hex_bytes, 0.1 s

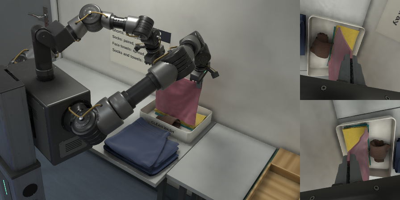R 279 818 1435, 13 94 33, -52 34 -78, 3. L 85 810 1562, 25 94 24, 52 -34 78, 3. Base. Camera 1847, 3 54 84, 100 -5 0

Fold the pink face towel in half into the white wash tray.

8017F282780C7E27FEFF28038078217F07EF807FFF800800800
